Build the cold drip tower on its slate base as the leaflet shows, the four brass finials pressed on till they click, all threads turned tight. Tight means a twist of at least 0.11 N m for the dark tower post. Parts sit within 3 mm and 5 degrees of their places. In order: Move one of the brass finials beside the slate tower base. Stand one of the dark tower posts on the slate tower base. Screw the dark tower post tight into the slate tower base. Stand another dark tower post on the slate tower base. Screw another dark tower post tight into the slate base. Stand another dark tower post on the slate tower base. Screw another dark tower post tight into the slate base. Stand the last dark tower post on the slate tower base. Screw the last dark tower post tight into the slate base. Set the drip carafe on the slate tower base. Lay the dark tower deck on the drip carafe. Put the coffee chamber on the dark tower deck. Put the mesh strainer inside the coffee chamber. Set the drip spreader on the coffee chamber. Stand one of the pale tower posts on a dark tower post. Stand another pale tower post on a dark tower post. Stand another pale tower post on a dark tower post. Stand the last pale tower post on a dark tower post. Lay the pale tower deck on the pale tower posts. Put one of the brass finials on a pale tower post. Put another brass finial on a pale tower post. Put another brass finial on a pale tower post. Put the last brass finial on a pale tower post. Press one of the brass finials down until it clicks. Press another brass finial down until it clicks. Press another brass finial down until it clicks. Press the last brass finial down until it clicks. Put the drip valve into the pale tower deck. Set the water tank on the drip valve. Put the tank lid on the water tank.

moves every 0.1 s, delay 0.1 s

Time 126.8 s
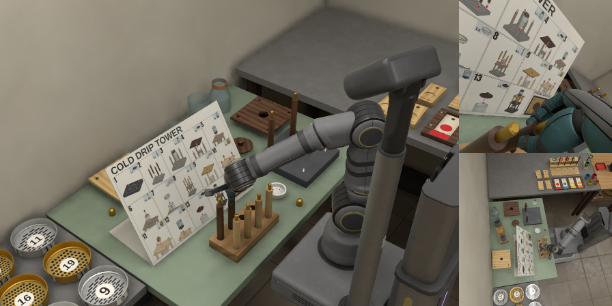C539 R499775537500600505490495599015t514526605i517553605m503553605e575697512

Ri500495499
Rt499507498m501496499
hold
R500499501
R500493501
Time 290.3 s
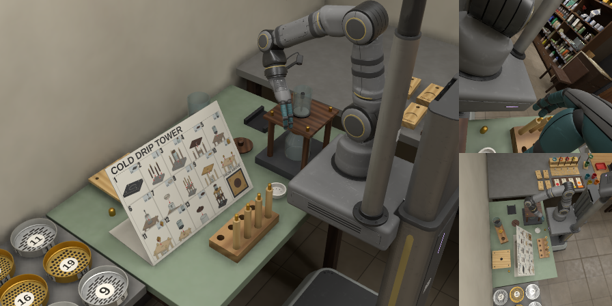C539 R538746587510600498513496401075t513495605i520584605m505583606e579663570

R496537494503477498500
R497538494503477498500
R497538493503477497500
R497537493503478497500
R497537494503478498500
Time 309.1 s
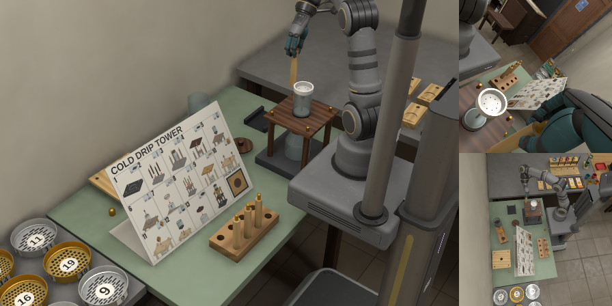C539 R550722639496600496439495421014t513526604i517552606m503552605e580668587

R508517507
R502512502
hold
hold
hold
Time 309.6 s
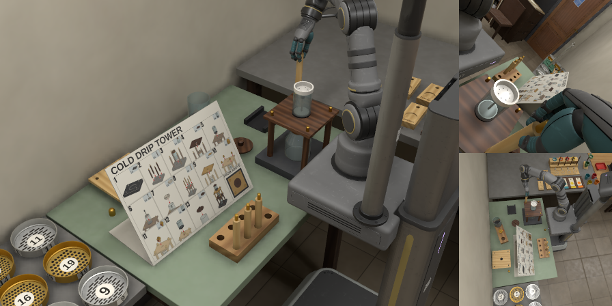C539 R553728642497600496437495423014t513526604i517552606m503552605e580669590

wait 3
R499500500
hold
hold
R498502500499500501500
R497505499498500501500
R497508499497500501500
R498510500
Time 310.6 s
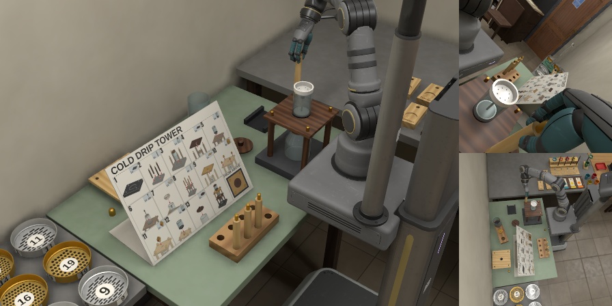C539 R552729642496600495437493423014t513526604i517552606m503552605e580669591

R499511501
R499512501
R499511500
R500510500
R500506500
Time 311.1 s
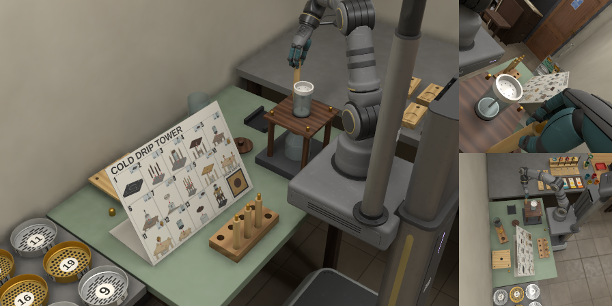C539 R552734642496600493437492423014t513526604i517552606m503552605e579670592

hold
hold
Rt499500500i501500500m501500500
Rt499500500i501500500m501500500
Rt500499500i500501500m500501500
R500499500i499501500m499501500
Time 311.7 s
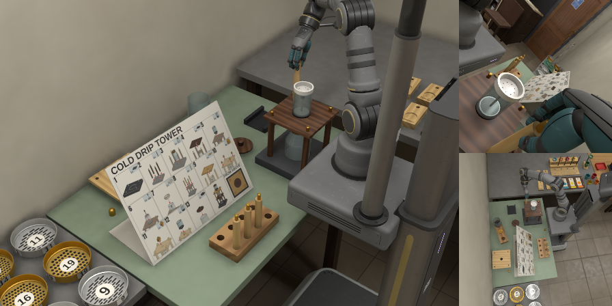C539 R552735642496600493437492423015t512525605i518553606m504553605e579670593

R500493500t500499500i499502500m499502500
R500484500t500498500i499503500m499502500
R500472500t500494500i500506500m500505500
R499463499500499500500t500492500i501508500m501507500
R497463492500497500500i502507500m502507500
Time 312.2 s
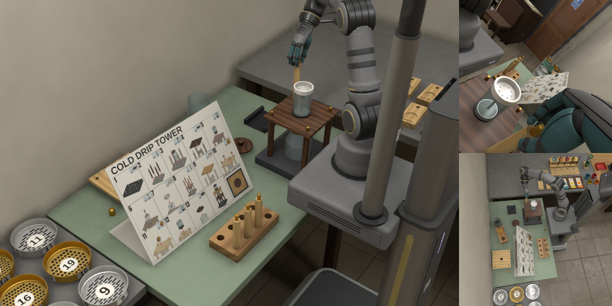C539 R552730641496600493437492423021t512523605i517556606m503556605e579670591

R494469483500495500500i502504500m502504500
R489481467500490500500i502501500
R484491454500486500500
R480498443500483500500
R479500438500482500500
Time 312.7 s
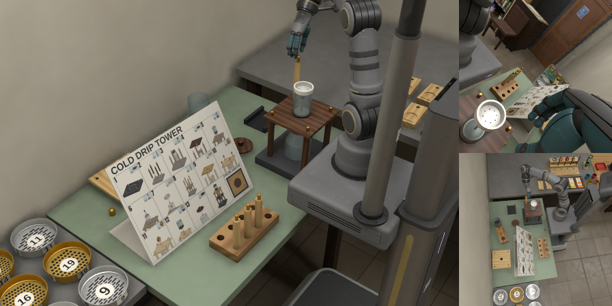C539 R549718632497600494445493417034t512516604i520563606m505562605e581666583

R479500437500481500500
R479500437500481500500
R479500437500481500500
R479500436500481500500
R479500436500481500500
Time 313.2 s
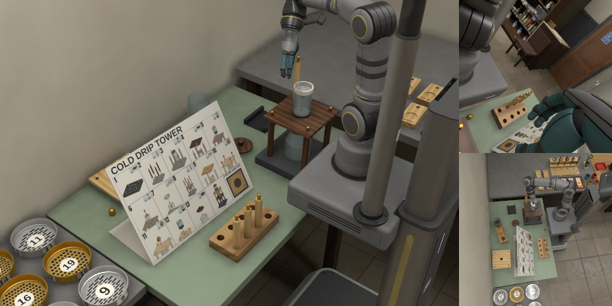C539 R539719604499600494471494405034t512516604i520563606m505562605e585662567

R479500437499480500500
R479504438499480500500
R479510439499480500500
R480519441500480501500
R481527444500479501500
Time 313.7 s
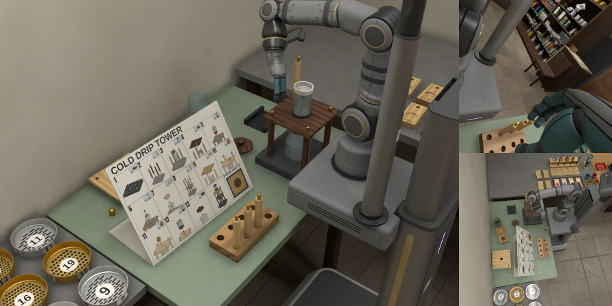C539 R530720576501600494501494400034t512516604i520563606m505562605e589662559

R483536449500479501500
R484543454499479500500
R486550460499480500500
R487554464500481501500
R489556466500481501500
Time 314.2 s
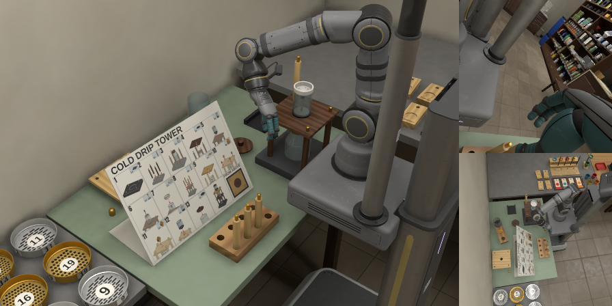C539 R523736553503600495532494406034t512516604i520563606m505562605e581663563

R490555467500482501500
R491553471500484501500
R492550478500487501500
R495540487500492501500
R498528494
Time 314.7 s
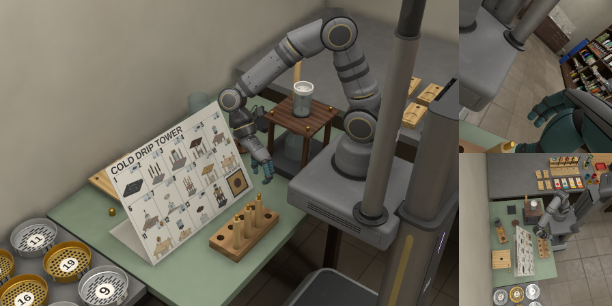C539 R519761539503600496556495417034t512516604i520562606m505562605e562668570

R500514499
hold
hold
hold
hold
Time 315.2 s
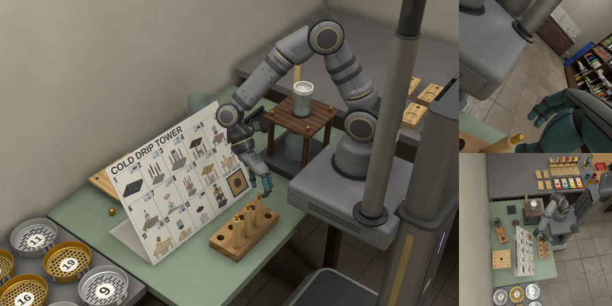C539 R518768537503600496559495419034t512516604i520562606m505562605e556671572

hold
hold
hold
R501499502
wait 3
R499506501
R499514501
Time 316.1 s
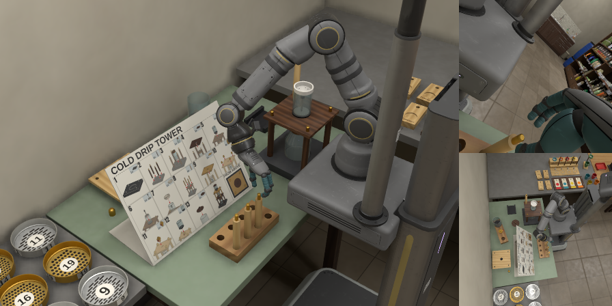C539 R518768538503600496559495419034t512516604i520562606m505562605e557671572

R499523501
R500528501
R500527501
R501522501
R500513501
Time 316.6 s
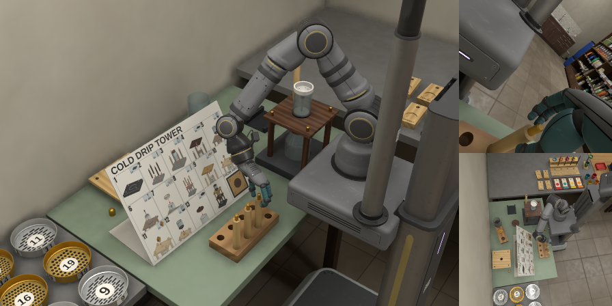C539 R518778538503600496559495419034t512516604i520562606m505562605e551675574

hold
hold
hold
Rt501507500i498494500m499494500
Rt502510500i498490500m499490500
Rm499491500
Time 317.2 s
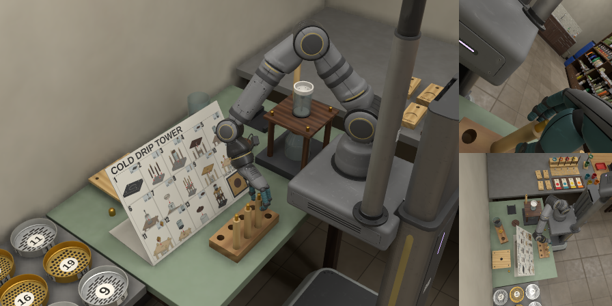C539 R518781538503600496559495419028t513519605i519560606m504560606e548677575

hold
hold
Rt500503500i500497499
Rt500505499i500496498m499498499
Rt500506499i499495497
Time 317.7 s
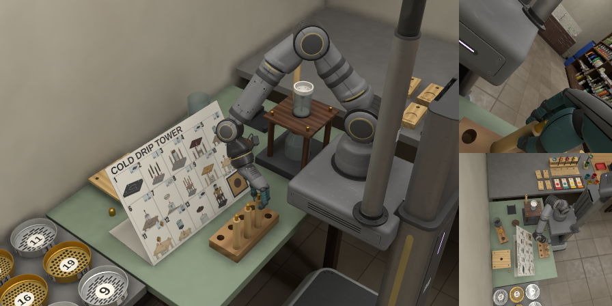C539 R518781538503600496559495419016t514525605i518553606m504553606e548677575

Rt500507498i499495497m499497498
Rt500508498i499495498
Rt500509498i500495499m501498499
hold
hold
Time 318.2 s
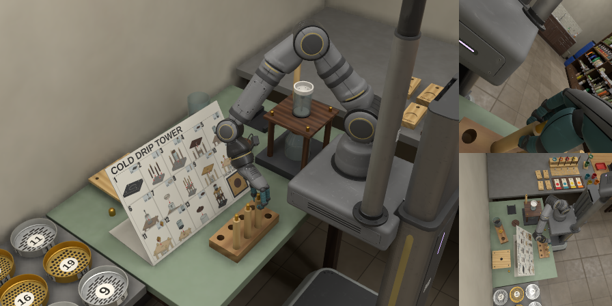C539 R518781538503600496559495419014t513526605i517553605m503552605e548677575

R501493501
R501485501
R501473502
R501465506500502500500
R503461518500507500500
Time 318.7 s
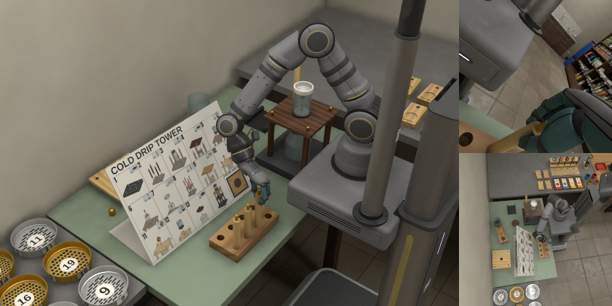C539 R518775538503600496559495419014t513526605i518552605m503553605e551675574

R505463532499512499500
R508465544499516499500
R509467552499519499500
R510467555500520500500
R510468556500521500500
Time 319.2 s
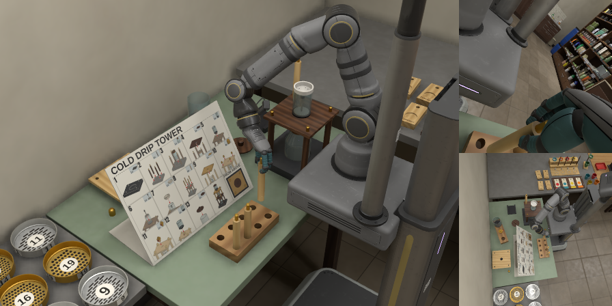C539 R521759554502600495540495409014t513526605i518552605m503553605e566667572

R509468555500521500500
R509468556500521499500
R509468556500520499500
R510468556500520499500
R510468555501520500500
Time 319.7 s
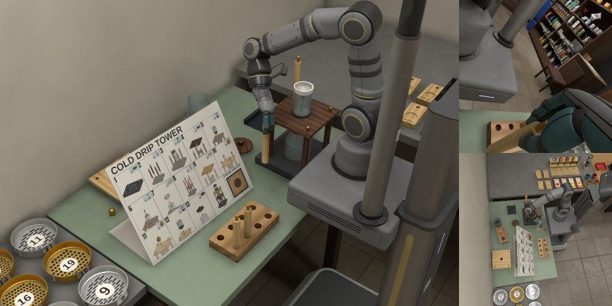C539 R525745578500600494509494401014t513526605i518552605m503553605e577664570

R510468555501521500500
R509468556500521500500
R509468555500521499500
R509469553500520499500
R508473549500518500500
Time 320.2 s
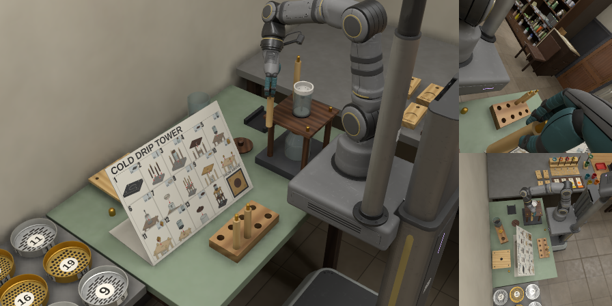C539 R529730602499600495477495403014t513526605i518552605m503553605e580664573

R507484540500514500500
R505496530500511500500
R503507517
R501512508
R500511502
